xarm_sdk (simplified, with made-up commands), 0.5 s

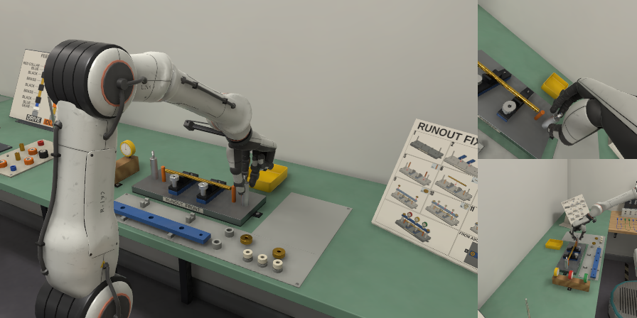R 657 39 70, 4 1 -100, 100 9 4, 25, tips 21 43 177, 35 89 178, 9 90 178, -14 59 82, -31 58 74. Base. Camera -307 -487 651, 79 45 -42, 49 -87 0
arm.set_servo_cartesian([656.7, 38.8, 69.7, 177.6, -0.4, 94.9])
arm.set_gripper_position(156)
arm.move_thumb(20.7, 43.0, 177.0)
arm.move_index(34.9, 89.2, 178.1)
arm.move_middle(9.0, 89.5, 177.9)
arm.move_ring(-14.1, 59.1, 82.1)
arm.move_little(-30.9, 57.6, 74.1)
base.move(0.0, 0.0, 0.0)

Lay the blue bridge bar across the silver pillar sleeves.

arm.set_servo_cartesian([654.9, 41.0, 96.0, 177.6, -0.4, 94.9])
arm.set_gripper_position(183)
arm.move_thumb(21.4, 39.7, 177.0)
arm.move_index(33.7, 93.1, 178.0)
arm.move_middle(8.9, 92.7, 177.9)
arm.move_ring(-14.0, 57.1, 92.5)
arm.move_little(-30.5, 56.4, 81.8)
base.move(-0.1, -0.1, 0.0)
